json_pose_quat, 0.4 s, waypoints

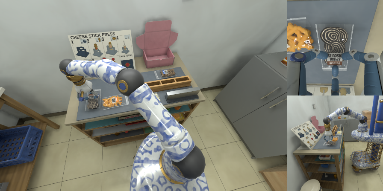R 404 504 849, 4 0 -100, 29 96 1, 37, tips 0 -28 133, 22 13 132, -22 13 132. Base. Camera 12 154 1438, 58 2 -82, 4 -100 0
{"arm": {"position": [0.404, 0.504, 0.849], "rotation": [0.021, 0.146, 0.989, 0.001], "gripper": 0.037, "thumb": [0.000, -0.028, 0.133], "index": [0.022, 0.013, 0.132], "middle": [-0.022, 0.013, 0.132]}, "base": [0.000, 0.000, 0.000]}

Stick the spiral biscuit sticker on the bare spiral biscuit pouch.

{"arm": {"position": [0.402, 0.504, 0.833], "rotation": [0.024, 0.142, 0.990, 0.001], "gripper": 0.036, "thumb": [0.000, -0.027, 0.132], "middle": [-0.022, 0.012, 0.132]}}
